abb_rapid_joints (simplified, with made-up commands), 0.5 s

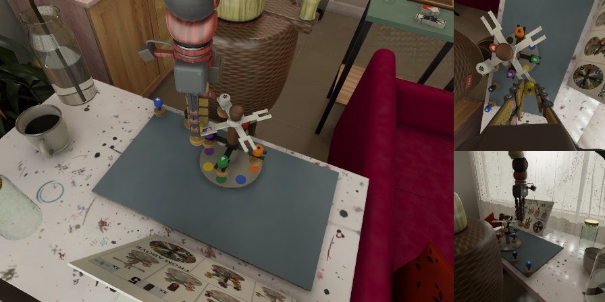R joints -14 -1 38 114 0 29 -97, 425 102 208, 0 0 -100, 93 36 0, 24. Torso joints 266. Camera 783 330 680, -55 -23 -80, -45 89 5
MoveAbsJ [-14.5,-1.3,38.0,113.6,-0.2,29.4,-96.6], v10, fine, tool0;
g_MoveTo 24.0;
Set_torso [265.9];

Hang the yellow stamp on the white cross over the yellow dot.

MoveAbsJ [-17.5,-2.0,38.8,115.0,-0.2,28.0,-94.2], v60, fine, tool0;
g_MoveTo 19.4;
